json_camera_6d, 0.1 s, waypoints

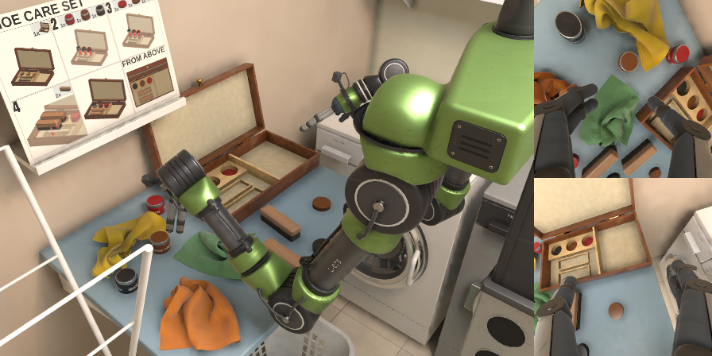R 158 -159 1434, -48 38 79, 75 -30 59, 126, tips 0 -75 146, 12 74 147, -12 74 147. L -214 84 1228, -20 65 73, 0 -75 66, 69, tips 0 44 146, 12 -43 147, -12 -43 147. Base. Camera 1815, -1 -81 -59
{"right": {"position": [0.158, -0.159, 1.434], "rotation": [-0.458, -0.878, 0.140, 0.748, -0.295, 0.594], "gripper": 0.126, "thumb": [0.000, -0.075, 0.146], "index": [0.012, 0.074, 0.147], "middle": [-0.012, 0.074, 0.147]}, "left": {"position": [-0.214, 0.084, 1.228], "rotation": [-0.979, -0.136, -0.152, 0.001, -0.748, 0.664], "gripper": 0.069, "thumb": [0.000, 0.044, 0.146], "index": [0.012, -0.043, 0.147], "middle": [-0.012, -0.043, 0.147]}, "base": [0.000, 0.000, 0.000]}

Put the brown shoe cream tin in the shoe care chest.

{"right": {"position": [0.158, -0.159, 1.435], "rotation": [-0.458, -0.878, 0.140, 0.748, -0.295, 0.594], "gripper": 0.126, "thumb": [0.000, -0.075, 0.146], "index": [0.012, 0.074, 0.147], "middle": [-0.012, 0.074, 0.147]}, "left": {"position": [-0.245, 0.096, 1.257], "rotation": [-0.966, 0.091, -0.240, -0.232, -0.711, 0.664], "gripper": 0.071, "thumb": [0.000, 0.045, 0.146], "index": [0.012, -0.044, 0.147], "middle": [-0.012, -0.044, 0.147]}, "base": [0.000, 0.000, 0.000]}
